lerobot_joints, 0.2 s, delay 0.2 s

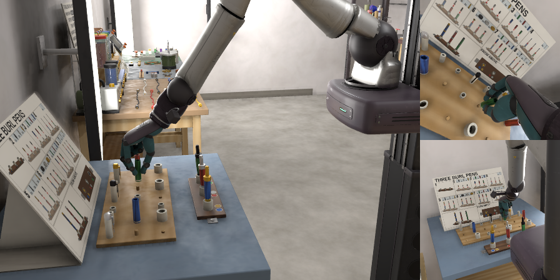R joints -8 59 -14 90 130 14 -126, 667 4 71, 5 -1 -100, 100 8 5, 6, tips 16 35 124, 24 55 125, 5 57 125, -10 42 57, -22 42 51. Torso joints 818. Base. Camera 542 1093 514, -6 -95 -32, -100 7 -1
{"j1.pos": -8.3, "j2.pos": 59.0, "j3.pos": -14.4, "j4.pos": 90.2, "j5.pos": 130.2, "j6.pos": 14.4, "j7.pos": -126.3, "grip.pos": 6, "thumb_x.pos": 16.0, "thumb_y.pos": 34.6, "thumb_z.pos": 124.0, "index_x.pos": 23.6, "index_y.pos": 55.1, "index_z.pos": 125.2, "middle_x.pos": 5.4, "middle_y.pos": 56.6, "middle_z.pos": 125.2, "ring_x.pos": -9.7, "ring_y.pos": 41.5, "ring_z.pos": 56.6, "little_x.pos": -21.8, "little_y.pos": 41.6, "little_z.pos": 51.1, "t1.pos": 818.3, "forward.pos": 0.0, "left.pos": 0.0, "turn_left.pos": 0.0}

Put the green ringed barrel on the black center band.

{"j1.pos": -6.9, "j2.pos": 41.9, "j3.pos": -14.4, "j4.pos": 107.1, "j5.pos": 126.2, "j6.pos": 14.8, "j7.pos": -127.8, "grip.pos": 0, "thumb_x.pos": 15.5, "thumb_y.pos": 51.1, "thumb_z.pos": 118.0, "index_x.pos": 22.0, "index_y.pos": 47.8, "index_z.pos": 122.5, "middle_x.pos": 5.4, "middle_y.pos": 47.6, "middle_z.pos": 120.2, "ring_x.pos": -10.8, "ring_y.pos": 43.7, "ring_z.pos": 55.4, "little_x.pos": -21.3, "little_y.pos": 41.0, "little_z.pos": 51.3, "t1.pos": 818.3, "forward.pos": -0.1, "left.pos": 0.0, "turn_left.pos": 0.0}
